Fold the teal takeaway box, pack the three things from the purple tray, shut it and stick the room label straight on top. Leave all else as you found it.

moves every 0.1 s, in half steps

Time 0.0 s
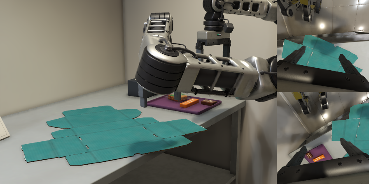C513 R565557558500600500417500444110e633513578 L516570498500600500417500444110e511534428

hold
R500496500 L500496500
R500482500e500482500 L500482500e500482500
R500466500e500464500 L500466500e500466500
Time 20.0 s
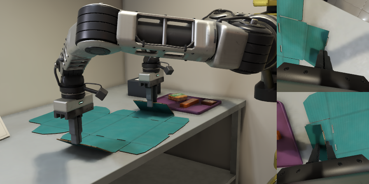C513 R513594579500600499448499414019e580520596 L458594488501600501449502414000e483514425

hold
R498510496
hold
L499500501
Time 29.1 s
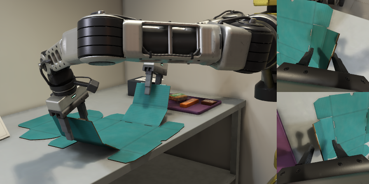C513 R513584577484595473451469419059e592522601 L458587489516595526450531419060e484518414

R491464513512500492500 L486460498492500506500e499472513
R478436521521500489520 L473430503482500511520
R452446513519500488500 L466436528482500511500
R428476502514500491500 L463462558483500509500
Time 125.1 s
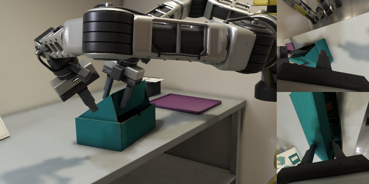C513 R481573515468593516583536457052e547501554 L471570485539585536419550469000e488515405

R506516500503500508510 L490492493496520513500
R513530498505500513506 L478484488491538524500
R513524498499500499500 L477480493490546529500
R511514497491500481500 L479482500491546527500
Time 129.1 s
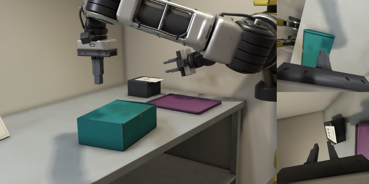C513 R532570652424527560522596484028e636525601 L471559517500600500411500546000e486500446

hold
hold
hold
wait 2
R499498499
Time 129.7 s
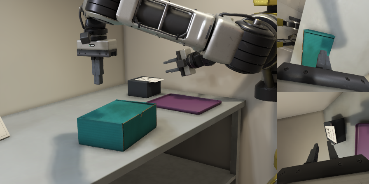C513 R531570652425527560522596484028e636525601 L470559517500600500411500546000e486501446

hold
hold
hold
R494520503
R490540507
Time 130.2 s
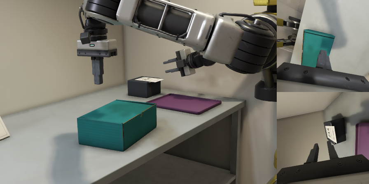C513 R531571652425527560522596484028e635525601 L471559516500600500411500546000e486501446

R488548510
R488544510
R484542512e464510507
R478536518e458508507
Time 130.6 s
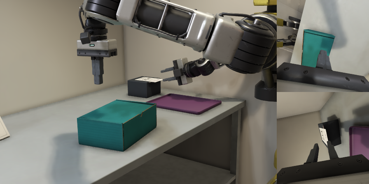C513 R528581654425527560521596484028e628528603 L470559517500600500411500546000e486500446

R471528522
R468522523
R479510514
hold
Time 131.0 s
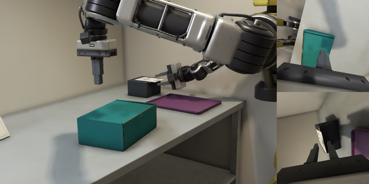C513 R522586658425527560522596484028e619531604 L470559517500600500411500546000e486501446

hold
R500498500500498500472
hold
hold
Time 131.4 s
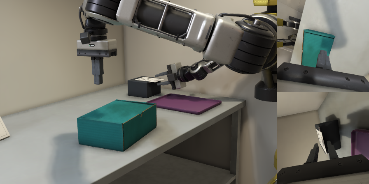C513 R522585658424527559522596484028e620531604 L470559517500600500411500546000e486501446

hold
hold
hold
hold
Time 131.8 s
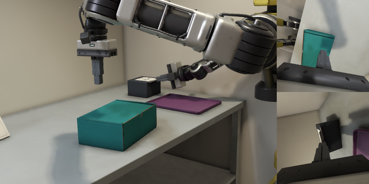C513 R522584658424526559521597485000e620531604 L471559516500600500411500546000e486501446

hold
R504500498
R512462492
R522420479
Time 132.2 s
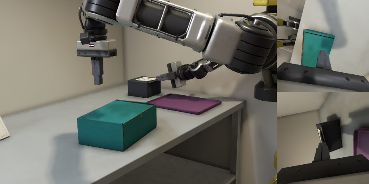C513 R522584658424527559522596484000e622529604 L470559517500600500411500546000e486501446

R504416457498502496500
R475442436497504494500
R448468423495504493500e472480504 L499502501
R437486415495504490500e448488507
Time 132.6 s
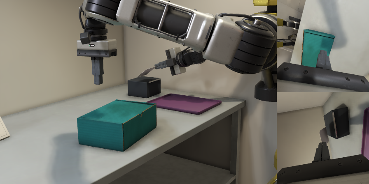C513 R521568648426530560524596482000e625522603 L470559517500600500411500546000e486501446

R431494412495506490500
R431496412494506492500
R431494412494506492500
R431494412495506490500
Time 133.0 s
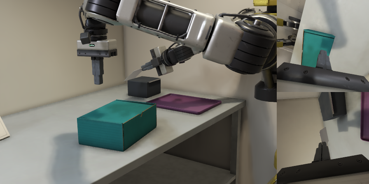C513 R504566626431538562530593477000e608519604 L471559517500600500411500546000e486501447

R431494412495504490500e404482483
R434494412495504493500e404478474
R439492409495506493500
R448496403495506493500
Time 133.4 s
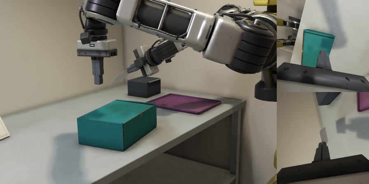C513 R489565606437544563535590472000e586515598 L471559517500600500411500546000e486501447

R463500395497500497500
R478504391500492503500e448498471
R497504388505488507500
R508506388505486510500
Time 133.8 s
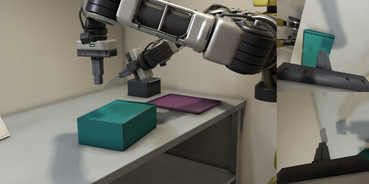C513 R484565583434543561535590474000e573515591 L470559517500600500411500546000e486501446

R515510389505486510500
R518510389505488510500
R518510389505488510500e449516458
R518512389505486510500e445514450
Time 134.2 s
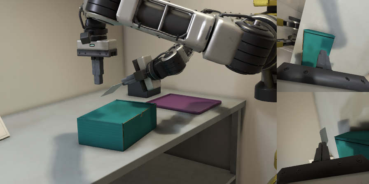C513 R488567558425536556530593481000e563519584 L470559517500600500411500546000e486501446

R518510389505486510500e445516444
R518510389503488508500e445518436
R518510389503488508500e446522426
R518510394505488510500e450522427
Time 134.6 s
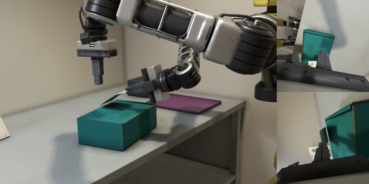C513 R492570533418529549525596486000e551523570 L470559517500600500411500546000e486501446

R513506436
hold
R499502501
hold
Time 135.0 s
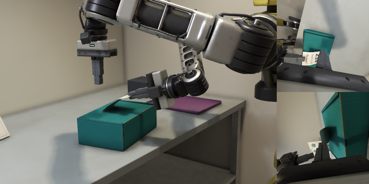C513 R494570525415526547523597488000e547525564 L471559517500600500411500546000e486501447

hold
R500500500
hold
hold
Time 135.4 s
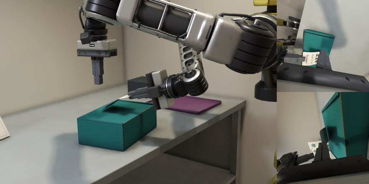C513 R494570525415526547523597488000e548525564 L471559517500600500411500546000e486501446

R501500501
hold
hold
hold
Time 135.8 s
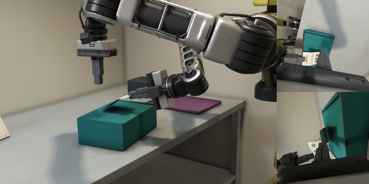C513 R494570525415526547523597488000e548525564 L471559517500600500411500546000e486501446

R499520499 L516514521
R499538499 L533528541
R500546500 L540534548
R501542499 L537534545
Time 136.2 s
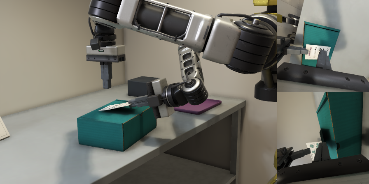C513 R494578525416526547523597488000e547530563 L477565525500600500411500546000e487503453

R501526499 L534538542e509512541
L530546536500498500500e507516536
R500500500 L518556522e502522521
L506562508
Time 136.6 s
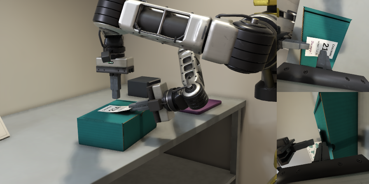C513 R494580525415526547523597488000e547532563 L482576531500600499411500545000e488507460

L500552500
L500538500
L500528500
L500524500
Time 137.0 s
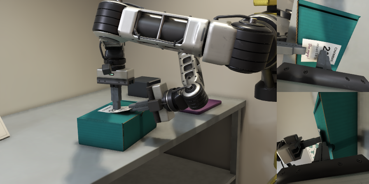C513 R494581525416527547524596488000e547532563 L482583531500600500411500545000e487511461

L499516499
R500494500500500503514 L499514499
R500490500
R500484500
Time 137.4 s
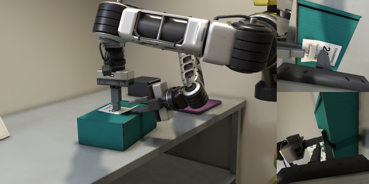C513 R494580525415526547523597488014e547532563 L482584531500600500411500545000e487512461

R500492500 L500510500
R503498500
R521494489
R540488486e495496490 L500508500
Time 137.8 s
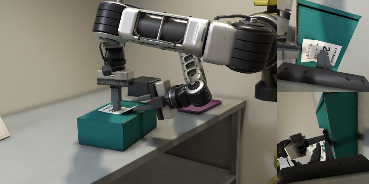C513 R497577523415526547523597488014e547531563 L482584531500600500411500545000e487512461

R546486518 L500492500
R541486559501500499540 L501478499500500500540
R530484582500502500540 L504476498500500500540
R522480585500502500540e548458572 L507486495500500500540e498494496
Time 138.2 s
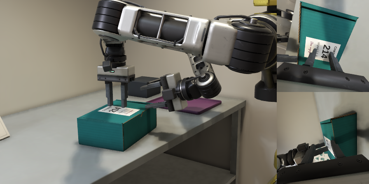C513 R505574536416526547523597488054e552527572 L483580531500600500411500545051e487511461

R511480586500500500510e555452567 L506498497500500500526e501490499
R502478586e562452565 L504508498
R500478586e568456559 L504522498
R498478585e579472562 L503530500
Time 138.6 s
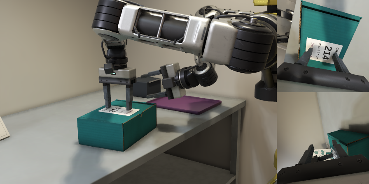C513 R506569555415526547523597488060e566516586 L484583530500600500411500545066e487510460

R498478585e596502567 L500522500
R498476588e605512561 L500506500
R497480589e604514549 L499470499
R496478581e592504536 L497432492
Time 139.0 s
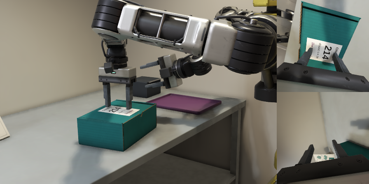C513 R505565572416526547523597488060e587517599 L484582530499600500411500545066e487510460

R501486550e550494516 L492420468
R499494516e514494505 L483434441
L473452423
L472462418
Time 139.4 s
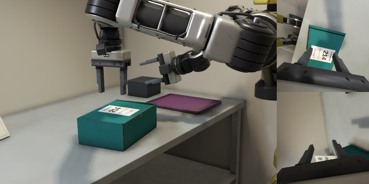C513 R505563578415526547523597488060e594517601 L479566517500600500411500545066e486502448

L472464415
L472464415
L472464415e508490418
L472464415e512492422
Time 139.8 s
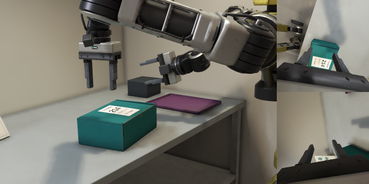C513 R505563578415526547523597488060e594517601 L474559500500600500411500545066e486500429

L472464415e514498423
L475468420e514500431
L485482451
L495494485
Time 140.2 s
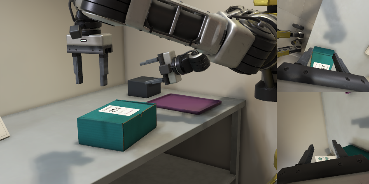C513 R505563578415526547523597488060e594517601 L469553484500600500411500545066e488500415

hold
hold
hold
hold
